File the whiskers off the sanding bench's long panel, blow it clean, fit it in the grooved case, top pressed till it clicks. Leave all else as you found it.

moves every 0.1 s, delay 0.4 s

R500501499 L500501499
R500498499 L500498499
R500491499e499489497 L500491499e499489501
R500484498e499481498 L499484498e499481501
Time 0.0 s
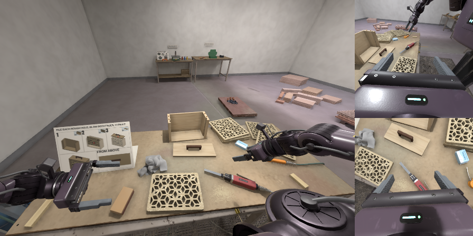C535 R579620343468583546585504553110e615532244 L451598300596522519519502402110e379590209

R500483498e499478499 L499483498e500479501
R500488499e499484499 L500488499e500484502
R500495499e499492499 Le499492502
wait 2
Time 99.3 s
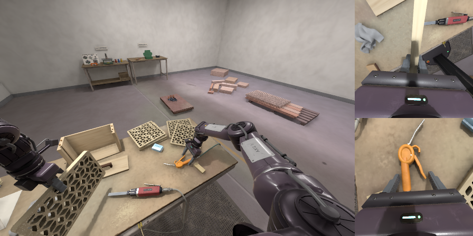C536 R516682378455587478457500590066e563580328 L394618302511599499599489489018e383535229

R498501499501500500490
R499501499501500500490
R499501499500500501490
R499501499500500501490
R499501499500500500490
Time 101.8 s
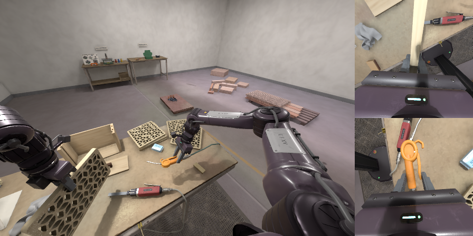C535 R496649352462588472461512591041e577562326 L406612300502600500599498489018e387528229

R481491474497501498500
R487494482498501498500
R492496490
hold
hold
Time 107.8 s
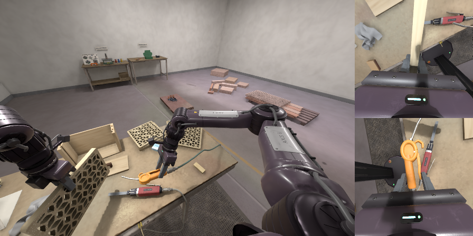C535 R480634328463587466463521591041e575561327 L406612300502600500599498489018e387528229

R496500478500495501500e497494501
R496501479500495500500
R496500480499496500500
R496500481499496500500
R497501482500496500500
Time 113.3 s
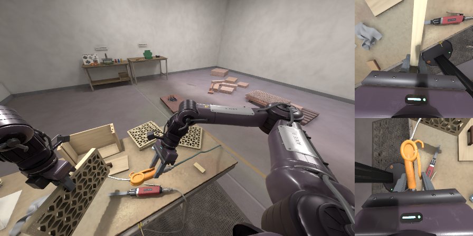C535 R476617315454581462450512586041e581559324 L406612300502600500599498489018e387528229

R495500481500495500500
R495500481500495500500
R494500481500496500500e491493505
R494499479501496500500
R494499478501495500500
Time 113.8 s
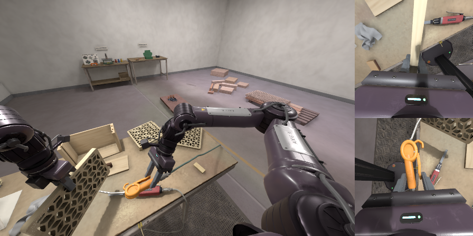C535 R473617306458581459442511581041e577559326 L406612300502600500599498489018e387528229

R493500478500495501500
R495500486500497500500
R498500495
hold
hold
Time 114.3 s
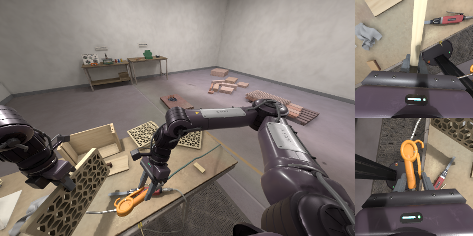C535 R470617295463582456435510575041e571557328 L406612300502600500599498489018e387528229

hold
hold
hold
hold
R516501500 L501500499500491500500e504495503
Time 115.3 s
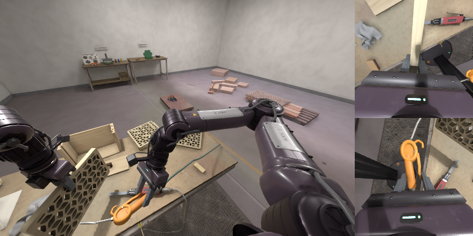C535 R474617293464582456433510574041e577557326 L406613300502600500600498499018e388527229

L500500504499444500500e504498506
L500501503499444500500e505495506
L500500503500444501500e504497505
L501500503500444501500e505496505
L501500503499444500500
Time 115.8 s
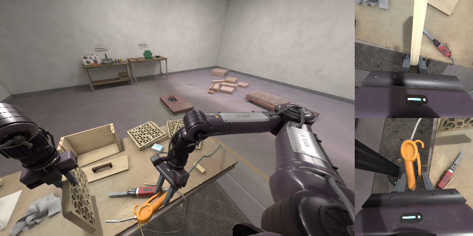C535 R487618294464582456433510574041e587558321 L406612303502600500562499579018e388527232

L501500503499444500500e506495506
L500500503499444500500e506495506
R498500499 L500499504499446500500e505496505
R490499498 L501500503499453500500e505496505
R479499497 L500500502500462500500
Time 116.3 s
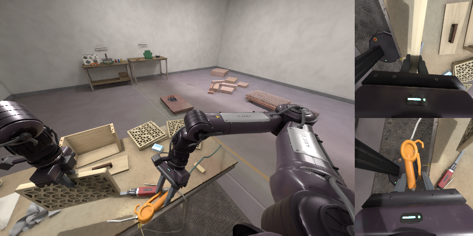C535 R487619294464582456433510573041e587558321 L406612305502600500458501591018e389527234

R468498496 L500500501500472500500e503498503
R462497496 L499501499499481500500
R469497496 L500500498499490500500
R481498498500501500500 L501500498
R495499508500503500500
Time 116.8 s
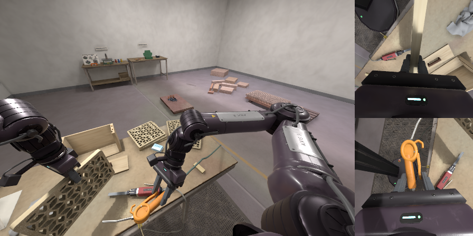C535 R481618294464582456433510573041e578558325 L406612308502600500403502524018e390528236

R505500517500506501500
R508500520499506501500
R508501520499505500500
R506501519500505500500
R505501517500506500500
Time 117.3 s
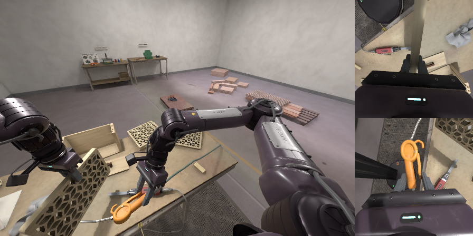C535 R470617296463582457435510575041e573557328 L407612308502600499401502512018e391528236

R505501516500505500500
R505501516500505500500
R505500515499505500500
R504500515499505500500
R504501516500505500500
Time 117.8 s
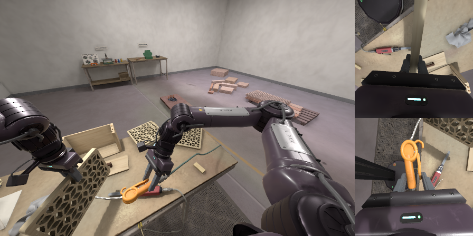C535 R474617307459582460443511581041e578558326 L407612308502600499401502512018e391528236

R504501515500505500500
R504500516500505500500e504494499
R503500516500505500500
R503500517500505501500
R504501518499505501500
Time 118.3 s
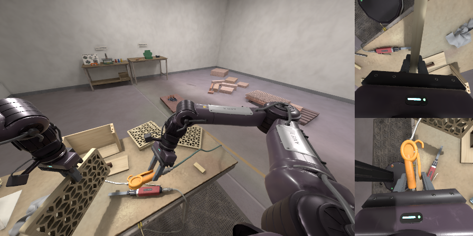C535 R476617316455581463450512586041e581558324 L407612308502600500401502512018e390528236

R504500519499506500500
R503502519500506499500
R502511511500504497500
R502519500500501495500
R499513489500498497500
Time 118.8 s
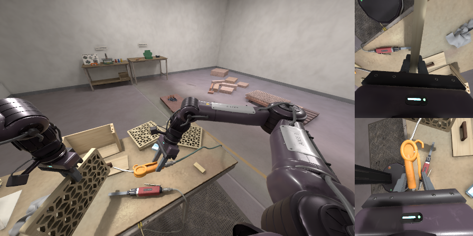C535 R478617326452581466458512590041e583558323 L407612308502600500401502511018e390528236

R497504481500496499500
R497499478500495500500
R497499479500495500500
R496500480500495500500 L500500498500500500500
R496500481500495500500
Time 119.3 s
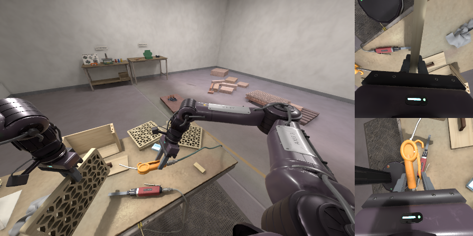C536 R479623328455583467461515591041e581559324 L407612308502600499401502512018e390528236

R496500482500496500500
R496500482500496500500
R496500482501496501500
R496500483501496501500
R496500482500496500500
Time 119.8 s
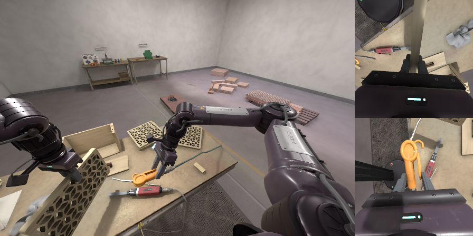C536 R477623317459583463452515586041e578559326 L407612308502600500401502511018e390528236

R495500482500496500500e490494503
R495500482500495500500e490494504
R495500482500495500500e490494504
R494500480500496500500
R493500479500496500500
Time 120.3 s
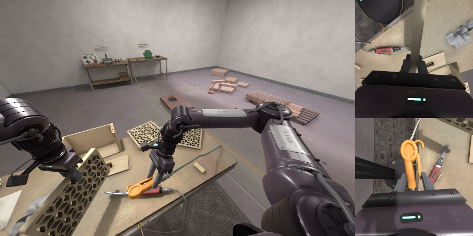C535 R475623308462584460445514582041e575559327 L406612308502600500401502511018e390528236

R493500478500495500500
R494502478500495500500
R497512486500497497500
R500520495499499495500
R500515499499500497500 L501500499500499500500
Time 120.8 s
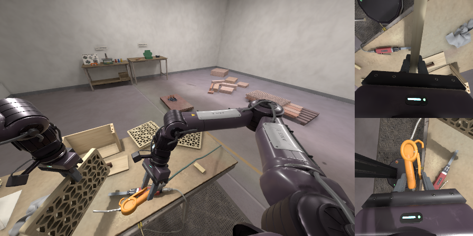C535 R471623297467584457437514576041e569558329 L406612308502600500401502512018e390528236

hold
hold
hold
hold
L500500499
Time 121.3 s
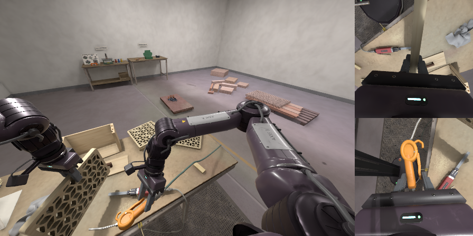C536 R470629293473585455434518573041e563560330 L407612308502600500401502511018e391528236

R502501504500502500500
R505500513500504500500
R507500519500505500500
R508500520500506500500
R507500519500506500500
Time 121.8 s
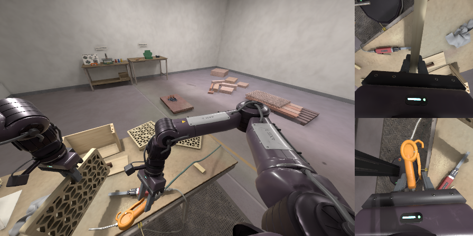C535 R470629293473585455435518574041e564560330 L407612308501600500401502511018e391528237

R506500517500505500500
R505501517501505500500
R504501516501505500500
R504500516500505500500
R504500516500505500500
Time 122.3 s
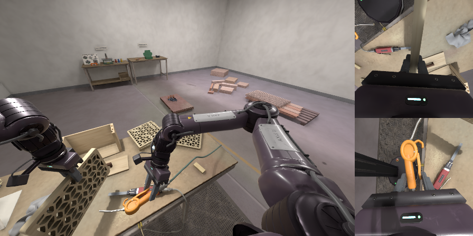C535 R474628303468585458442518579041e570560329 L407612308502600500401502511018e390528236

R504500516500505500500
R504500515500505500500
R504500515500505500500
R504500516501505500500
R504500517501505500500
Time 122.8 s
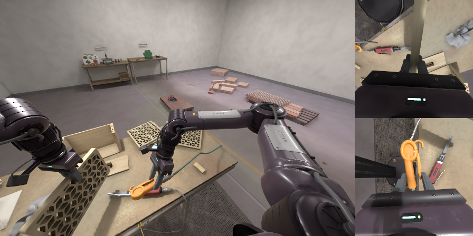C535 R476629313465585461449518584041e574560327 L406612308502600500401502511018e390528236

R503500517500505500500
R503500518500506500500
R503500520500506500500
R503505516500505499500
R502516507500503496500
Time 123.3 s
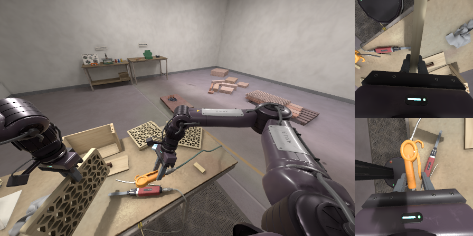C535 R479628323462585465457517589041e577560326 L407612308502600500401502511018e390528236

R500519497500500495500
R498511485500497497500
R497502479500495499500e494494503
R497499478500495500500
R497500479500495501500
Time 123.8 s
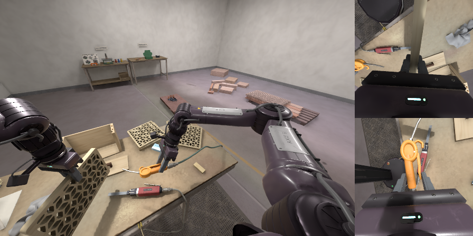C536 R480633330463587467465520592041e574561327 L406612308501600500401501510018e390528236

R496501481499495501500
R496500482499496500500
R496500482500496500500
R495500482500495500500
R496500482499496500500
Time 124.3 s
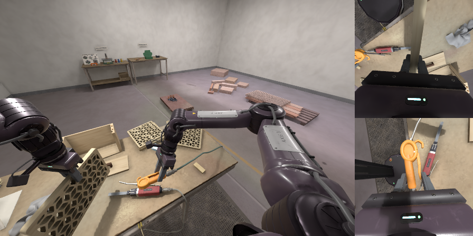C535 R478634320467587464456520588041e572561328 L407612308502600500401502511018e390528236

R496501482499496500500
R495501483500496500500
R495500482500496500500
R495500482500496500500
R494500481500495500500
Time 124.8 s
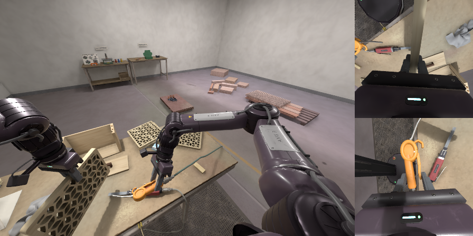C535 R476635311471587460449521583041e569561329 L407612308502600500401502511018e390528236

R494500480499495501500
R494501479499495501500
R493501478500495500500
R494506481500496499500
R497516490499498496500
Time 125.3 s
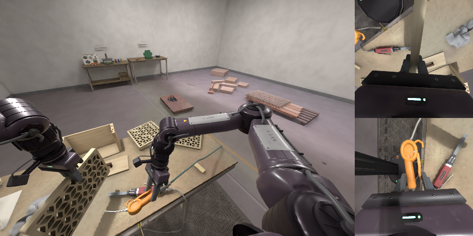C535 R473635301475587457441522578041e564562330 L407612308502600500401502511018e390528236

R501519501499501495500
R504510513500504497500
R507502520501506500500
R508499521501506500500
R507499519501505500500
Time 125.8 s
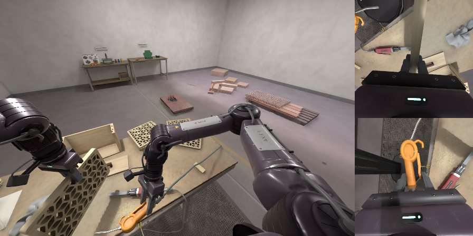C535 R471639293481587454436525573041e556564332 L407612308502600500401502511018e391528237

R506500517501505500500e509491499
R505500516501505500500
R505500517501505500500
R505500516500505500500
R505500516500505500500
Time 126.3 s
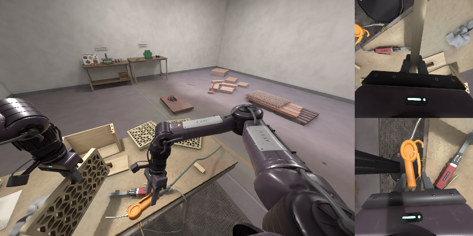C535 R474640303478588457444525579041e562563331 L407612308502600500401502511018e390528236

R504500516501505500500
R504500516501505500500
R504500516501505500500
R503500516501505500500
R503500516501505500500
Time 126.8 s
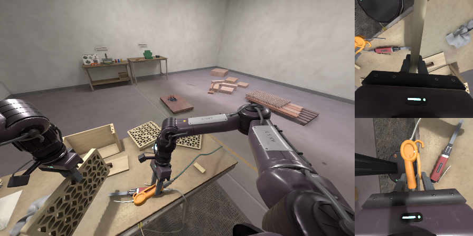C535 R477641313474588460452524584041e567562330 L407613308502600500401502511018e390528236

R504500517501505500500
R504500519501506500500
R503500520501506500500
R502500516500505500500
R501500507
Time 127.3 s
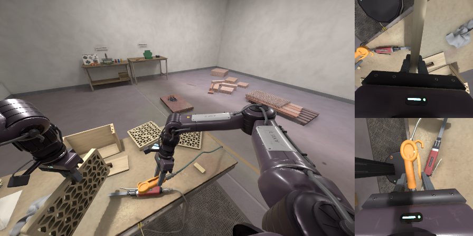C535 R479641322471589464459523588041e569562329 L407613308502600500401502511018e390528236

R501500501
hold
hold
hold
hold
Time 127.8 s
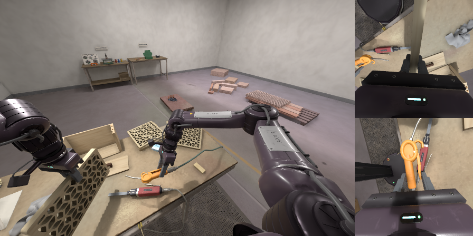C536 R480641330469589466466523591041e570562328 L406613308501600500401501510018e390528236

L501500498
hold
hold
R507504508502500501500
R516509520503500501500
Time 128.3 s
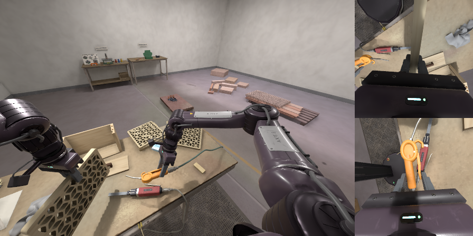C536 R480640330469589466466523591041e570562329 L407613308501600500401501510018e390528236

R525515531503501502500
R531518539504500502500
R535520543505500502500 L501500499
R534519543505500503500
R534520543505500503500
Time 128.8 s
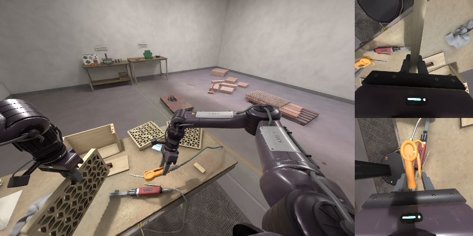C535 R485643337468589469466520592041e574563328 L407613308502600500401502511018e390528236

R533520543505500502500
R533520542505500502500
R531521541505500502500
R525533531504500502500
R516543520503500501500
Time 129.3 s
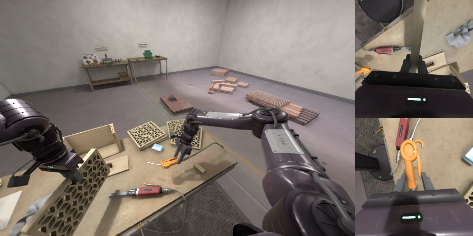C536 R504654361464590476464510593041e577565326 L407613308502600500401502511018e390528236

R507543509
R500536502
R498525499
R499514498501501500539
R499506498
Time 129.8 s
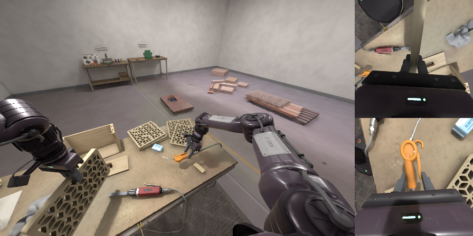C536 R518672378461590481463503593041e568574328 L407613308502600500401502511018e390528236

hold
hold
hold
hold
hold
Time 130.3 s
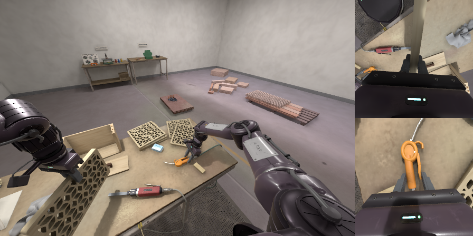C536 R518682379461590482463502593041e565579328 L407613308502600500401502511018e390528236

hold
hold
hold
hold
hold
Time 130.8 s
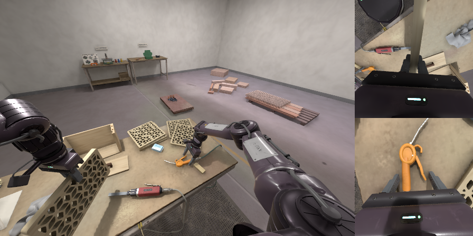C536 R518682379461590482464503593080e565579328 L407613308502600500401502511018e390528236

R500500499
hold
R500500500
hold
R500500499
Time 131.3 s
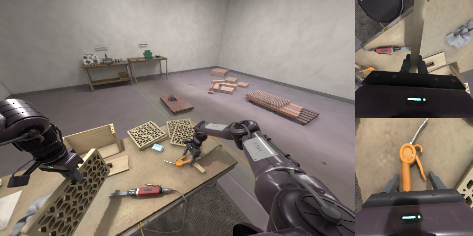C536 R518682379461590482464503593080e565579328 L407613308502600500401502511018e390528236

hold
hold
R500493499
R500484498500500500486
R502480496500501502500
R503482493500502503464
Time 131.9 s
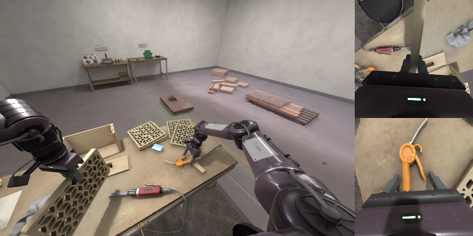C536 R518682379461590482464503593080e565579328 L407613308502600500401502511018e390528236

R505491490500503505500
R505501488500504506462
R503511491
R499517497500501502500
R498518498
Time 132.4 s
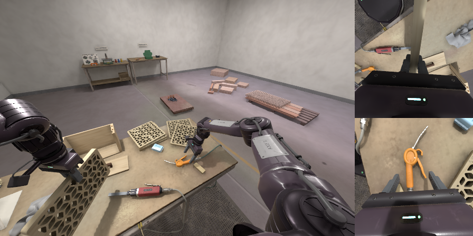C536 R519674377456589484466501594066e575574326 L407613308502600500401502511018e390528236

R499514498
R500508499
hold
hold
R499500499500500500474
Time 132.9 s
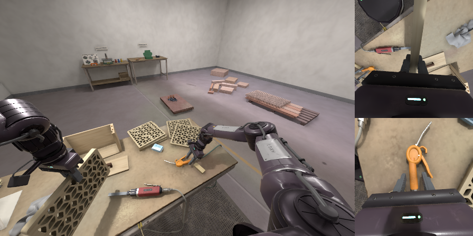C536 R520681374452587485469500595042e576578324 L407613308502600500401502511018e390528236

R499500499
hold
hold
hold
hold
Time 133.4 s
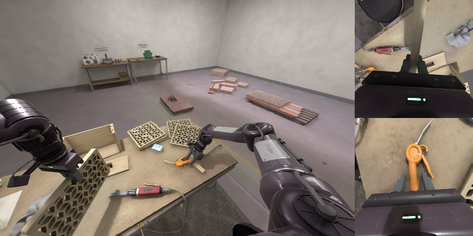C536 R519682374452587484469500595035e575579325 L407613308502600500401502511018e390528236

R500500500
R500500503500501500500
R500500508500502500504
R499500512500502500500
R499500515501503500500
R499500518501504500500
R499500518500504500500
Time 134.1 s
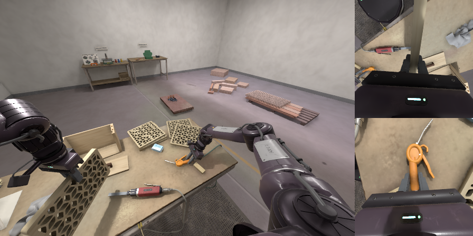C536 R520682376452587485470500595023e574579325 L407613308502600500401502511018e390528236

R499500514500503500500
R500500509501502500519
R501500505
R500500501
hold
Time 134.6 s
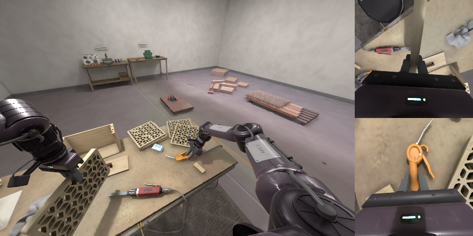C536 R519682385451587488476500597023e565582327 L407613308502600500401502511018e390528236

hold
hold
hold
R500487499 L491500494500502501500
R499472498 L482500489501504502500
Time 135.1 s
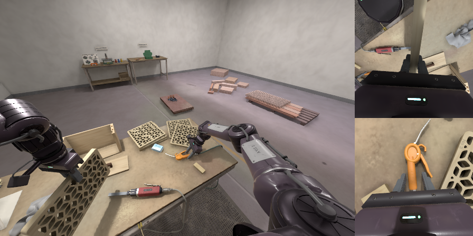C536 R520682387451587489477500597042e564582327 L407613308502600500401502511018e390528236

R494457493499500501500 L473500483501506502500
R487452486499500503500 L465500479501507503500
R473465474499500506500 L462500478501507503500
R460484462498500509500 L462501479501508504500e495497479
R453496457498500511500 L462501480501508504500e497497480
